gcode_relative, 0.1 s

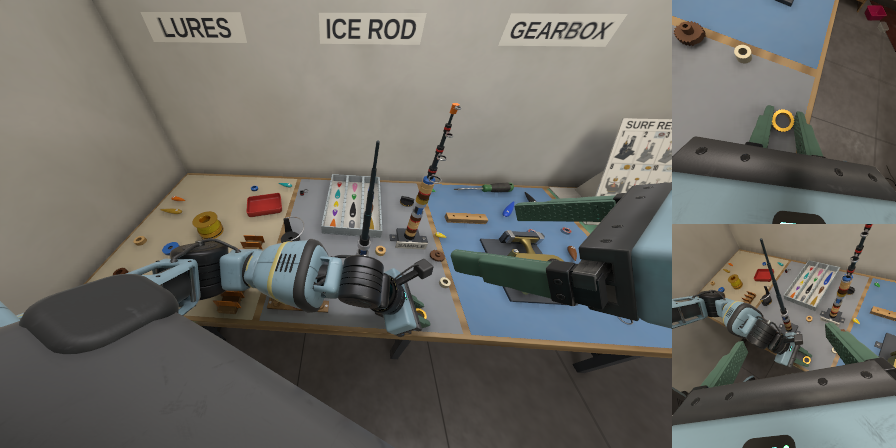R 414 -50 332, 38 68 -63, 87 -49 0, 110. L 463 -42 18, 34 -59 -73, -87 -49 0, 29. Base. Head 26 46. Camera 202 35 505, 63 30 -72, 44 -90 0

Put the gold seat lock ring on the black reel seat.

T2 G91 G1 X0.0 Y0.0 Z0.0 A0.0 B0.0 C0.0 S24.7
